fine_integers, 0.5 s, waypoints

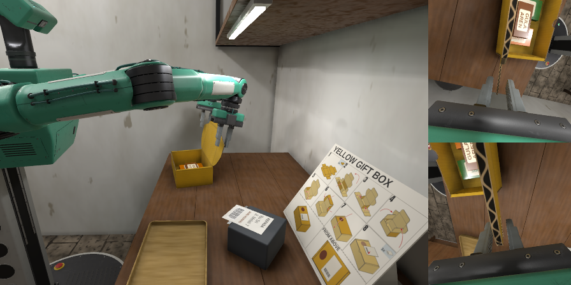R 690 -141 1003, -23 -8 -97, 97 4 -23, 24. L 689 149 1002, -23 -10 -97, -97 4 23, 24. Base. Camera 454 -936 1277, 24 92 -31, 97 -25 0
69023,-14054,100334,-20789,-21829,3323,2428,68919,14851,100202,20263,-20758,-1288,2385,0,0,0

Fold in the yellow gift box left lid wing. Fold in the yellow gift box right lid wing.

68981,-14119,100413,-20789,-21828,3325,2428,68864,14772,100289,20262,-20760,-1285,2385,-2,7,0
